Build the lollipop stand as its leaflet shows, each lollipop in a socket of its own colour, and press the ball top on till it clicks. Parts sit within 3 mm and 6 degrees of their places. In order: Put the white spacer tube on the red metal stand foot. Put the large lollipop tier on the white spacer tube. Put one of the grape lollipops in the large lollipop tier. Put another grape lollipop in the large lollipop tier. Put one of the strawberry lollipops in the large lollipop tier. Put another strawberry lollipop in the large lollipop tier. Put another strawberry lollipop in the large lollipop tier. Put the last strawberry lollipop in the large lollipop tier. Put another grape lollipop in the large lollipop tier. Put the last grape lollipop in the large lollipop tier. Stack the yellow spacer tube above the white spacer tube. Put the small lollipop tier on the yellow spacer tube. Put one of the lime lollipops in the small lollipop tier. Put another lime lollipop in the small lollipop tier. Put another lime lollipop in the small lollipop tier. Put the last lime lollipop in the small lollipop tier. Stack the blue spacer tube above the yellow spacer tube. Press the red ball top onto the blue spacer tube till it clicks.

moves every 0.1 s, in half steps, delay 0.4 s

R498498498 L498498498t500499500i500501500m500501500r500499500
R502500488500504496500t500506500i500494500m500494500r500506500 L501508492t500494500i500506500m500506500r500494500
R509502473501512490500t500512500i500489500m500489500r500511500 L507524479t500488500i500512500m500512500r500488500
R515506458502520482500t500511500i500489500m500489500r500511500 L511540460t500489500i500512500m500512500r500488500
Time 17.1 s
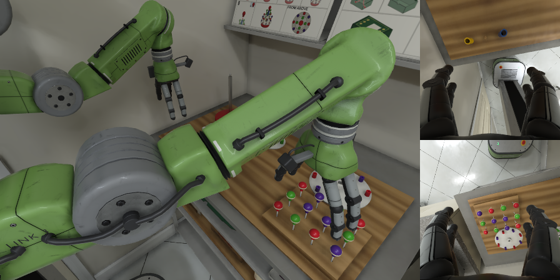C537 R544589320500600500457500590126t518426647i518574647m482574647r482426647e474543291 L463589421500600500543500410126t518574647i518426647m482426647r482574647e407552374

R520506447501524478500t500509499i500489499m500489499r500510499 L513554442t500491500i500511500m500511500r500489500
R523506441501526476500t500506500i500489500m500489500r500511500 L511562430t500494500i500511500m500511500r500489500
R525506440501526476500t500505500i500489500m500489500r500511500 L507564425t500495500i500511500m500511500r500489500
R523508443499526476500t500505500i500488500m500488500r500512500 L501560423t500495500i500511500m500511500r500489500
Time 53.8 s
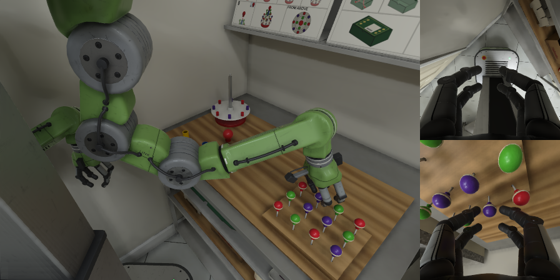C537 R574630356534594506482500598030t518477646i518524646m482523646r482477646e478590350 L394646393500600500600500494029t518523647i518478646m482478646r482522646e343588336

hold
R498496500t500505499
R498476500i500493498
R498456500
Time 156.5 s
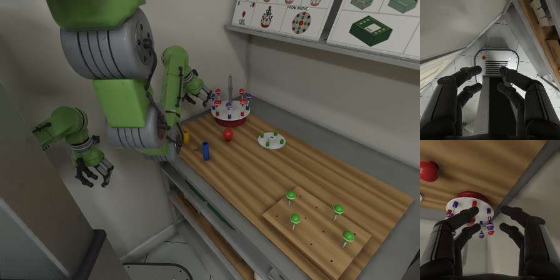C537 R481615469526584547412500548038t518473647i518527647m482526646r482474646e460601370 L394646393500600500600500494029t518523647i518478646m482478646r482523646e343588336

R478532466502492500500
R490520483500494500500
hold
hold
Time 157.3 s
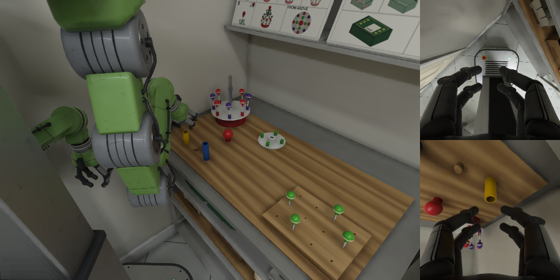C537 R468626450519582554406500533038t518473647i518527647m482526646r482474646e458604345 L394646393500600500600500494029t518523647i518478646m482478646r482523646e343588336

R498544500
R498530500
R500516498
hold
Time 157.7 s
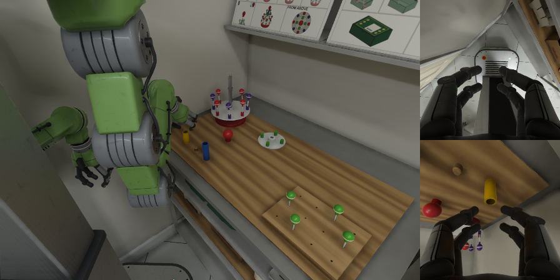C537 R468629450519582554406500533038t518473647i518527647m482526646r482474646e458604345 L394646393500600500600500494029t518523647i518478646m482478646r482523646e343588336

hold
hold
hold
R498498500t500505500i500494500m500495500r500505500
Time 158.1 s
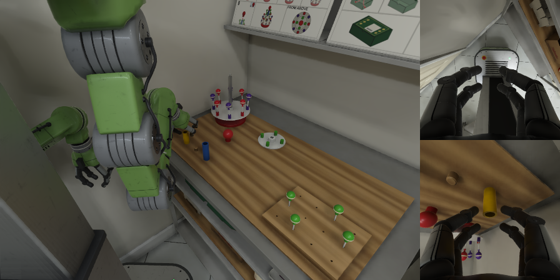C537 R468635451519582554406500533038t518473647i518527647m482526646r482474646e458605343 L394646393500600500600500494029t518523647i518478646m482478646r482522646e343588336

Rt500511500i500489500m500490500r500511500
Rt500512500i500488500m500489500r500511500
Rt500506500i500495500m500495500r500505500
Rt500503498i500493497m500496498r500504498
R502496500t500507496i500487494m500491496r500509496
R502478500500502500500t500510495i500483492m500487494r500513494
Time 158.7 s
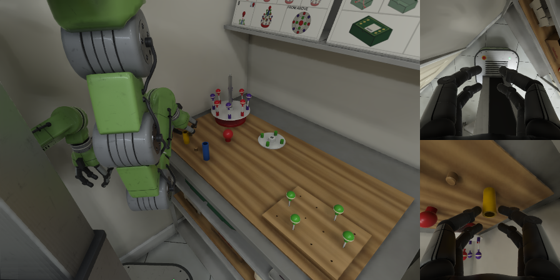C537 R468635451519582554406500533024t518480647i518520647m482520646r482480646e458605343 L394646393500600500600500494029t518523647i518478646m482478646r482523646e343588336

R504456503t500511496i500485494m500490496r500510496
R520438516502506500500t500512496i500484495m500493498r500507498
R536428530500510500500m500496499r500504499
R547426540500512500500i500484494
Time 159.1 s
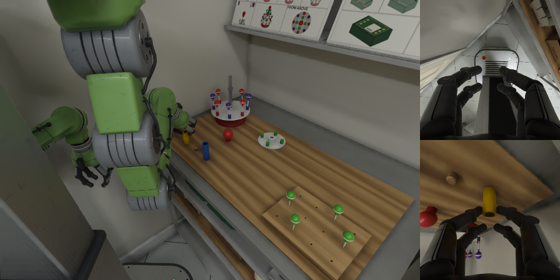C537 R468633451519582554406500534020t518482646i518517646m482510643r482491643e458605344 L394646393500600500600500494029t518523647i518478646m482478646r482523646e343588336

R552428546500512500500
R554430548500512500500
R557428549500510498500
R559430549500510498500
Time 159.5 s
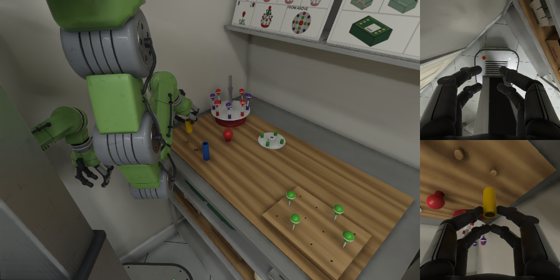C537 R473620455522582553408500538019t518483646i518518647m482507642r482494642e458604351 L394646393500600500600500494029t518523647i518478646m482478646r482523646e343588336

R558432547500512500500
R556432547500512500500
R556432547500512500500
R559432549500512500500
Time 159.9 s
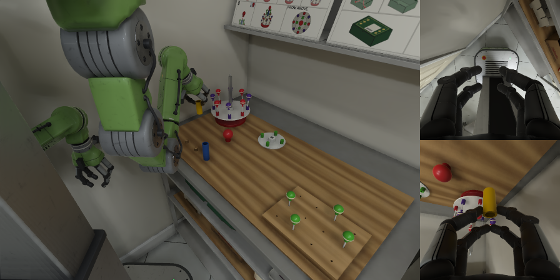C537 R486606466526582551411500546019t518483646i518518646m482507642r482494642e461600369 L394646393500600500600500494029t518523647i518478646m482478646r482522646e343588336

R559434549500512498500
R558434547502512498500
R556436547502510500500
R554442546502510500500
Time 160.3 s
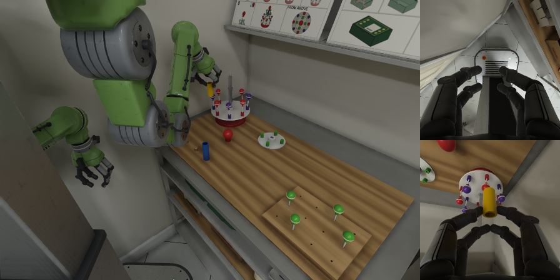C537 R498591476530582548415500553019t518483646i518518646m482507642r482494642e466591387 L394646393500600500600500494029t518523647i518478646m482478646r482523646e343588336

R549454540502510500500
R536474530
R522492517502504498500
R511500507
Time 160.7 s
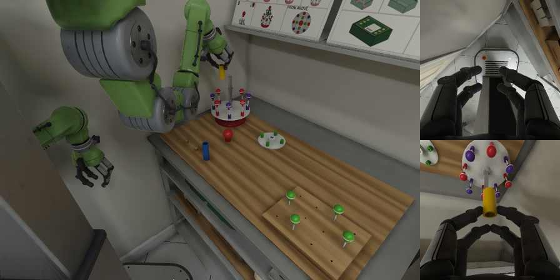C537 R511578487534582545420500560019t518483646i518518646m482507642r482494642e473579402 L394646393500600500600500494029t518523647i518478646m482478646r482523646e343588336

hold
R498498498
hold
hold
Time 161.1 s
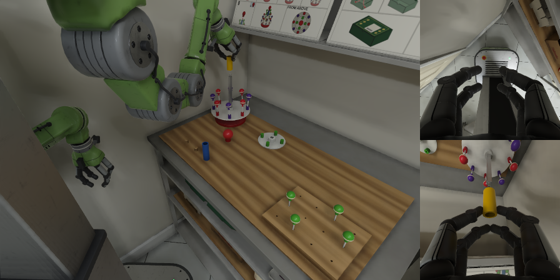C537 R519574493537582544423500564019t518483646i518518646m482507642r482494642e477571409 L394646393500600500600500494029t518523647i518478646m482478646r482522646e343588336

hold
hold
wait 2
R498498498
hold
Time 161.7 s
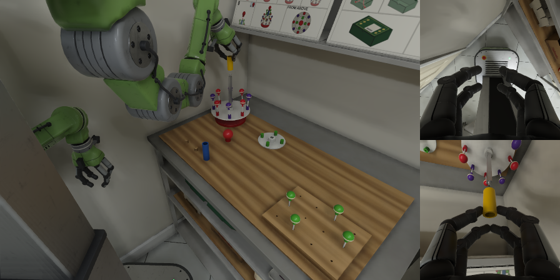C537 R519574494537582544423500564019t518483646i518518646m482507642r482494642e477572409 L394646393500600500600500494029t518523647i518478646m482478646r482523646e343588336

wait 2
R498508496
R498518496
R498524498
R500524498
R500524498
R500526498
R500540496
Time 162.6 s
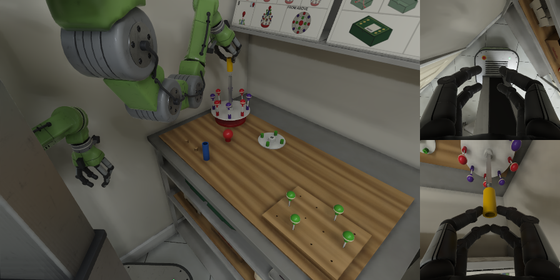C537 R518576494537582544423500564019t518483646i518518646m482507642r482494642e477573408 L394646393500600500600500494029t518523647i518478646m482478646r482522646e343588336

R500554496
R500564498
R498564498
R498566496
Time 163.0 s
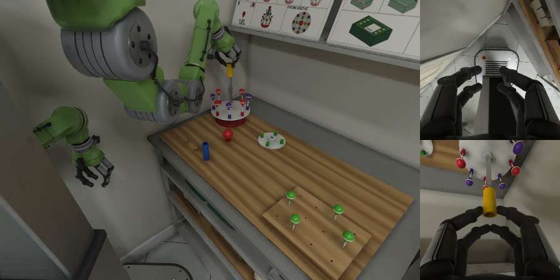C537 R519582494537582544423500564019t518483646i518518646m482507642r482494642e476576407 L394646393500600500600500494029t518523647i518478646m482478646r482523646e343588336

R498564498
R498566498
R498566498
R498558496
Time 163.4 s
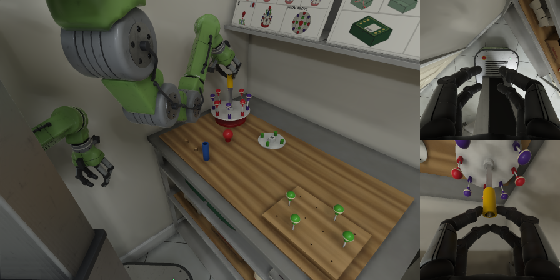C537 R519597494537582544423500564019t518482646i518518646m482507642r482494642e475584401 L394646393500600500600500494029t518523647i518478646m482478646r482522646e343588336

R500548496
R500536496
R498522498
R498510498
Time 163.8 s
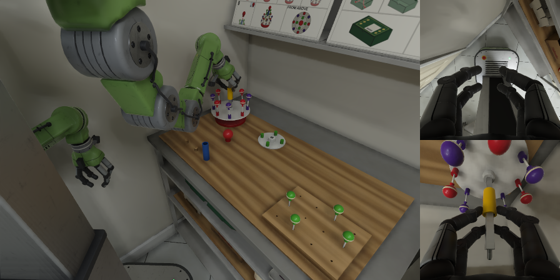C537 R519609494537582544423500564019t518482646i518518646m482507642r482494642e474587398 L394646393500600500600500494029t518523647i518478646m482478646r482522646e343588336

hold
hold
hold
hold
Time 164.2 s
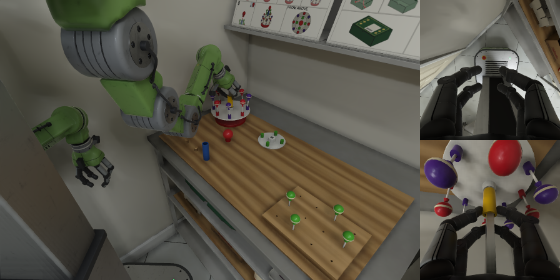C537 R519618494537582544423500564019t518482646i518518646m482507642r482494642e473590395 L394646393500600500600500494029t518523647i518478646m482478646r482522646e343588336

Rt500506498i500491497m500498499r500502499
Rt500501500i500499500m500499500r500501500
Rt500499500i500501500m500501500r500499500
R498496496t500499500i500502500m500502500r500498500
R488486485t500498500i500502500m500503500r500497500
R478472472t500497500i500503500m500503500r500497500
R469460460500504502500t500492500i500508500m500513502r500486502
R463454448498510502500t500492500i500508500m500516503r500483503
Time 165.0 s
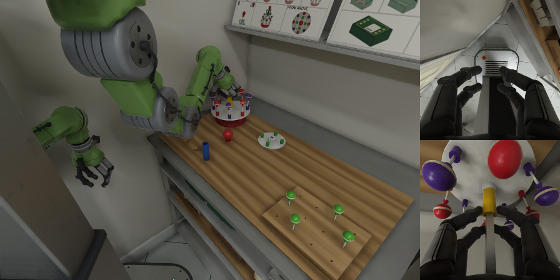C537 R518618494537582544423500564022t518481647i518519647m482507643r482493643e473590395 L394646393500600500600500494029t518523647i518478646m482478646r482523646e343588336

R460452434498514500500m500517503r500484503
R460454424498516500500m500510502r500490502
R474472421498516502500
R490492423498514502500i500501500r500499500
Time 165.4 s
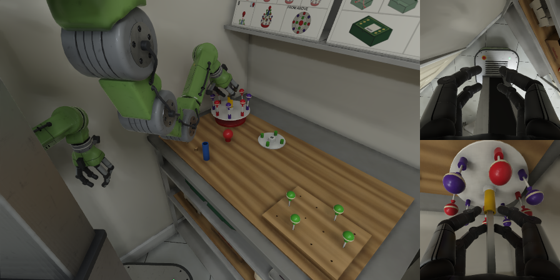C537 R514612487537582544424499565033t518475647i518524647m482516644r482484644e470592391 L394646393500600500600500494029t518523647i518478646m482478646r482523646e343588336

R513514428496514502500
R534528435496514500500
R557536442498516500500
R572538451498516502500
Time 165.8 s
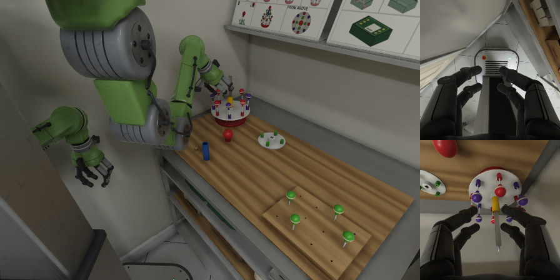C537 R507605473541582540431499572041t518471647i518528647m482528646r482471646e467594385 L394646393500600500600500494029t518523647i518478646m482478646r482523646e343588336

R581538458498516502500
R588538465498516500500
R591538471498516500500
R589536473500516500500
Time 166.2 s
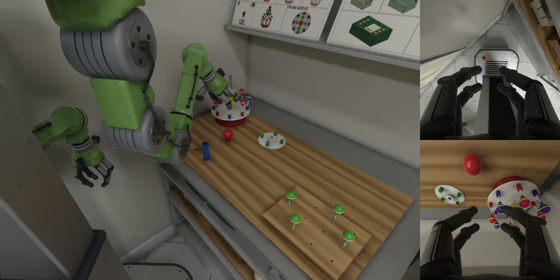C537 R514610459544583535439499579042t518471647i518529647m482528646r482471646e466598375 L394646393500600500600500494029t518523647i518478646m482478646r482522646e343588336

R590536475500516500500
R590538477500516500500
R582540478500516500500
R572540481500514500500
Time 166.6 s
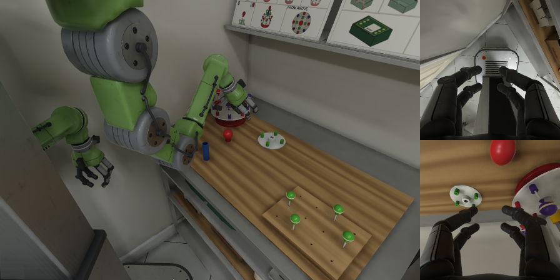C537 R535620451546584527450500586042t518471647i518529647m482528646r482471646e472599373 L394646393500600500600500494029t518523647i518478646m482478646r482522646e343588336

R551536486500512498500
R529530490500508498500
R511516495
R502502498
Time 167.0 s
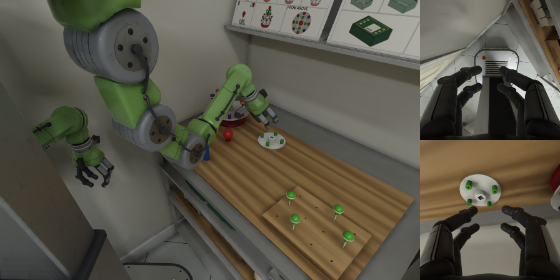C537 R552627447548585522459500591042t518471647i518529647m482528646r482471646e477599374 L394646393500600500600500494029t518523647i518478646m482478646r482523646e343588336

hold
hold
hold
R498520500
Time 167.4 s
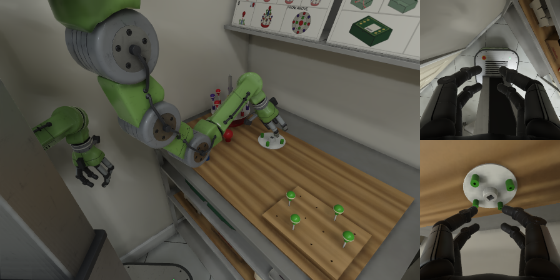C537 R560634445549585519464500593042t518471647i518529647m482528646r482471646e480598375 L394646393500600500600500494029t518523647i518478646m482478646r482523646e343588336

R498542502
R498542500
R498528500
R498514498
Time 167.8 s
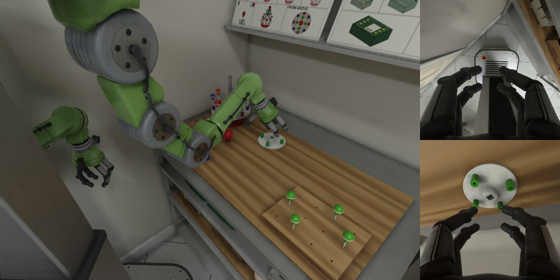C537 R560634445550585519464500593042t518471647i518529647m482528646r482471646e480598375 L394646393500600500600500494029t518523647i518478646m482478646r482523646e343588336

hold
hold
hold
R500500498
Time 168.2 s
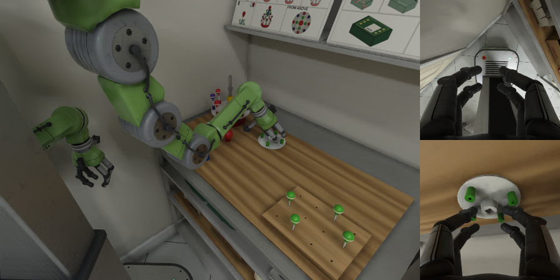C537 R559643445550585519464500593042t518471647i518529647m482528646r482471646e479599375 L394646393500600500600500494029t518523647i518478646m482478646r482523646e343588336

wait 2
Rt500506500i500494500m500495500r500505500
R500502498t500511500i500489500m500490500r500511500
Rt500512500i500488500m500489500r500512500
Rt500509500i500488500m500489500r500512500
R498502498t500504498i500496498m500498499r500502499
Rt500510496i500487495m500492496r500508496
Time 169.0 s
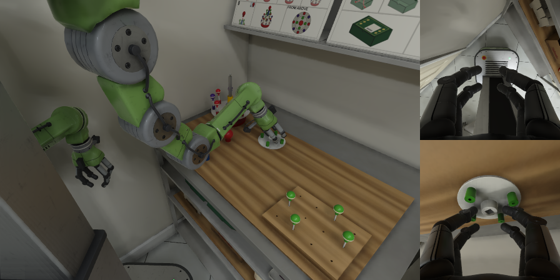C537 R560643445550585519464500593041t518472647i518529647m482528646r482472646e479599374 L394646393500600500600500494029t518523647i518478646m482478646r482522646e343588336

Rt500516493i500479490m500485492r500515492
R498496498t500517493i500477490m500484492r500516492
R498474498500502500500t500518493i500475491m500487495r500513495
R498444500500504500500t500515495i500480493m500495499r500505499
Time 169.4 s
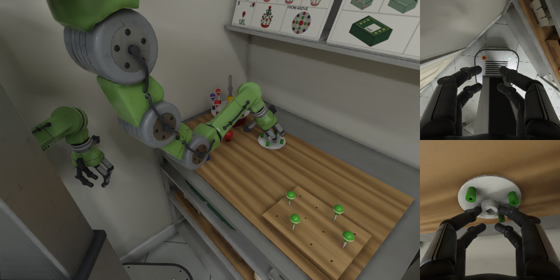C537 R560642445550585519464500593027t518479648i518522648m482516646r482485646e479599374 L394646393500600500600500494029t518523647i518478646m482478646r482523646e343588336

R495414505500506500500t500514495i500482494m500498500r500502500
R489398509500510500500t500512496i500484495m500499500r500501500
R484392518500512500500t500513495i500482494m500497499r500503499
R477394525500510500500t500515495i500479493m500495498r500506498
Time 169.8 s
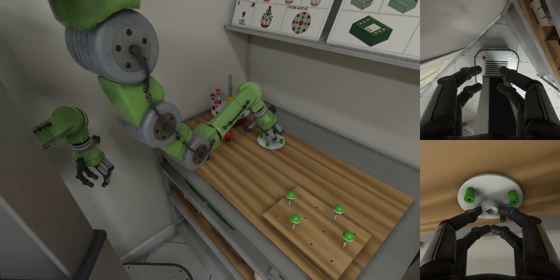C537 R560641445550585519465500594024t518480646i518520646m482506641r482494641e479599375 L394646393500600500600500494029t518523647i518478646m482478646r482522646e343588336

R468400534500510500500t500517494i500477491m500492497r500508496
R461406543500512500500t500517493i500476490m500491496r500509495
R452414552500512502500r500508496
R447422561500510502500m500492496
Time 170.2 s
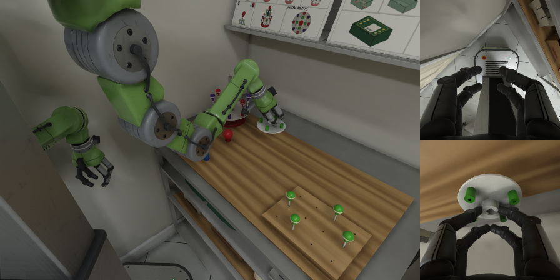C537 R558622447551585516471500596024t518480647i518521646m482507642r482493642e482595380 L394646393500600500600500494029t518523647i518478646m482478646r482522646e343588336

R442432566500510500500
R438440570500510500500
R434448573500510500500
R435450575500510500500
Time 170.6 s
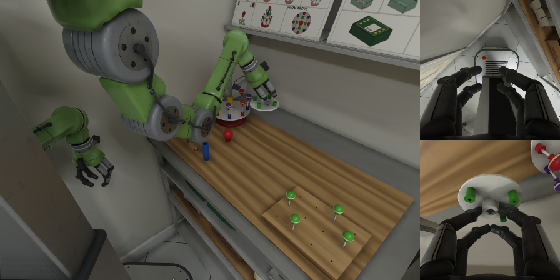C537 R550602456552585512478500598024t518481647i518521646m482506642r482494642e483587391 L394646393500600500600500494029t518523647i518478646m482478646r482522646e343588336

R433454575500510500500t501512496i500483494m500498499r500501499
R434460573500510502500t501508498i500489497m500504502r500496502
R441472564500508502500t500509497i500487496m500503501r500497501
R452484550502506500500t500511496i500485495m500499500r500501500
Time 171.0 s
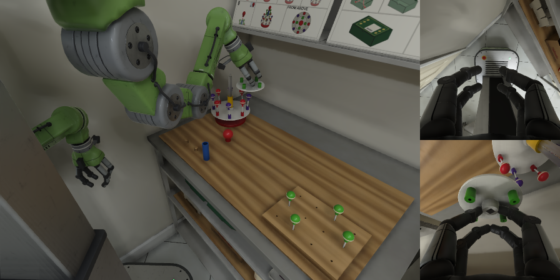C537 R537590471553585508486500599024t518481647i518521646m482506642r482494642e480576405 L394646393500600500600500494029t518523647i518478646m482478646r482522646e343588336

R469502530502504500500t500513495i500482494m500496498r500504498
R485516512t500515494i500480492m500494497r500507497
R494514503t500513495i500482493m500497498r500503498
Rt500508497i500488496m500503501r500497501
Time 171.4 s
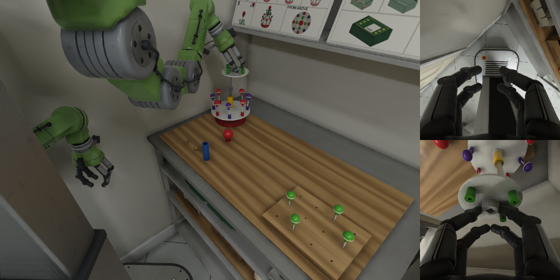C537 R523581488553585502494501600025t519480647i518521647m482509643r482492643e474561420 L394646393500600500600500494029t518523647i518478646m482478646r482523646e343588336

hold
hold
Rt500509497
hold
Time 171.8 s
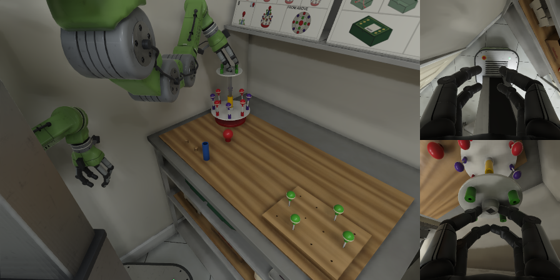C537 R520584491553585502496500600024t519480647i518521646m482507642r482494642e473561420 L394646393500600500600500494029t518523647i518478646m482478646r482522646e343588335

hold
R501500496500504500500
R505500493500510500500
R505504493500510500500
R501508496
R500508498
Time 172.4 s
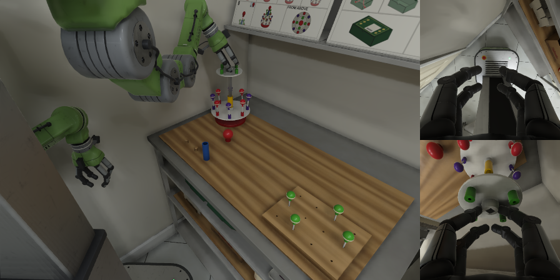C537 R520584491553585502496500600025t519480647i518521646m482509643r482491643e473561420 L394646393500600500600500494029t518523647i518478646m482478646r482522646e343588336

R500508498
R500508496
R498510496
R498510498
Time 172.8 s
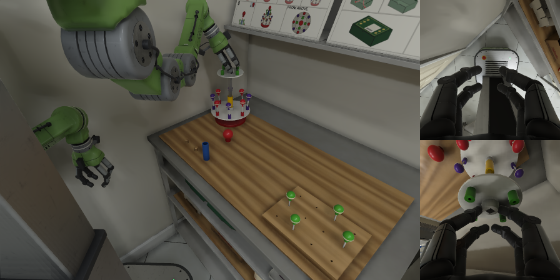C537 R521585491553585499501500600025t519480647i518521646m482509643r482491643e473561421 L394646393500600500600500494029t518523647i518478646m482478646r482523646e343588336

R498510498t500510497i500487496m500499500r500501500
R500508498t500512496i500485495m500497499r500503499
R500508496t500513495i500483494m500495498r500505498
R500508496t500515495i500480493m500493497r500507497
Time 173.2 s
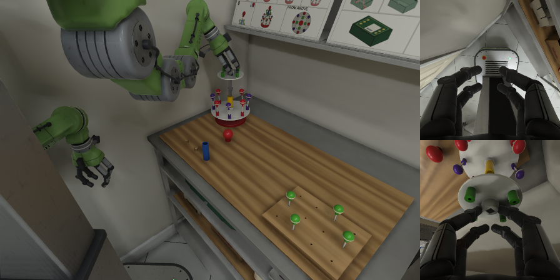C537 R521588491553585500501500600025t519480647i518521646m482509643r482491643e473562420 L394646393500600500600500494029t518523647i518478646m482478646r482522646e343588336

Rt500516494i500478492m500493497r500507497
Rt500517493i500476490m500491496r500509496
R498498498
hold
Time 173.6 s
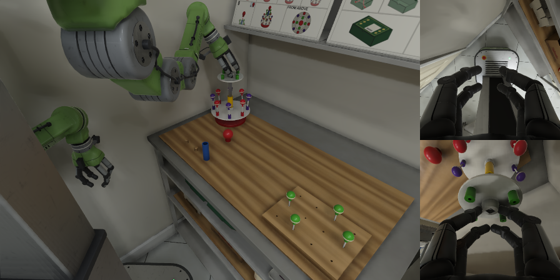C537 R521590491553585499501500600025t519480647i518521646m482507642r482493642e473563420 L394646393500600500600500494029t518523647i518478646m482478646r482522646e343588336

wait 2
R500524498
R500550498
R500564496
R500562498
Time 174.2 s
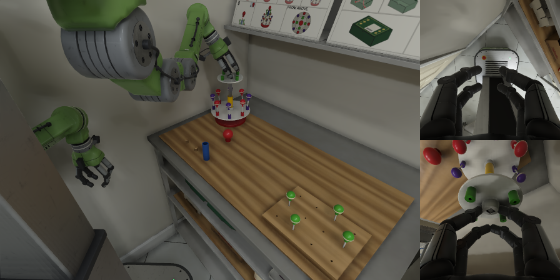C537 R521591491553585500501500600024t519481647i518521646m482506642r482494642e473564420 L394646393500600500600500494029t518523647i518478646m482478646r482523646e343588336

R500558498
R498548498
R498534496t500512495i501483494m500499499r500502499
R500524496t500508498i501489497m500504502r500496502
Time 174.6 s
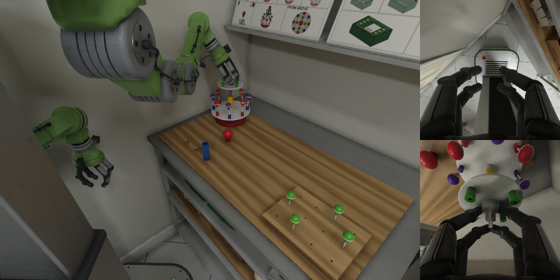C537 R521600491553585499501500600024t519481647i518520646m482506642r482494642e473567418 L394646393500600500600500494029t518523647i518478646m482478646r482522646e343588336

R500510498i501489497
R500502498i501488496r500497501
Rt500509497i501488496
hold
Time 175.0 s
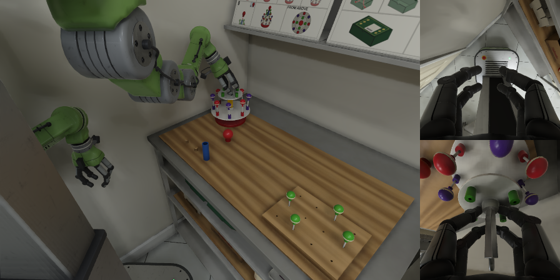C537 R521611491553585499501500600024t519481647i518520646m482506642r482494642e472571417 L394646393500600500600500494029t518523647i518478646m482478646r482523646e343588336

hold
Rt500504499i500494499
Rt500500501i500499500
Rt500499500i500501500m500501500r500499500
R500496498t500498500i500501500m500502500r500498500
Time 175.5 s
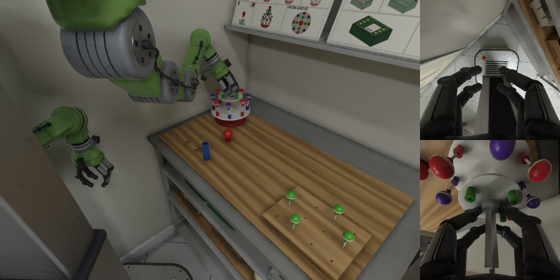C537 R521612491553585500501500600025t518480647i518521647m482510644r482490643e472571416 L394646393500600500600500494029t518523647i518478646m482478646r482523646e343588336

R500476498t500498499i500502499m500503500r500497500
R503454496t500497499i500503499m500504500r500496500
R513438488500498502500t500497500i500504500m500506501r500494501
R526436479500496502500t500498500i500501500m500509502r500491502
R544450466500496502500i500499500m500508502r500492502
R561466456499496504500t500501500i500498500m500507502r500493502
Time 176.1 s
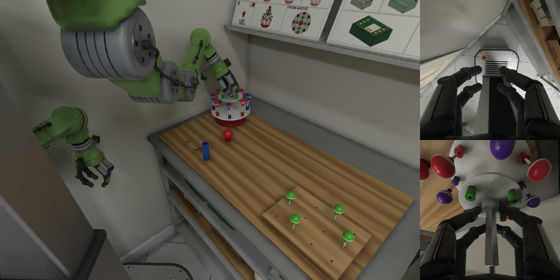C537 R521611491553585499501500600029t518478647i518523647m482511644r482489643e472571416 L394646393500600500600500494029t518523647i518478646m482478646r482523646e343588336

R576486446499496504500
R583500441499496504500
R579510436498496502500
R570512431498496502500m500501500
